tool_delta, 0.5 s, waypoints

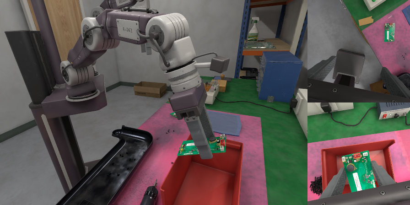R 110 251 313, 32 93 -16, -39 -2 -92, 60. L -48 103 926, 0 100 0, 29 0 -96, 110. Camera 1189, -3 40 91, 100 6 0

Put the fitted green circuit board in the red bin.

R517503507496503509494 L500500500
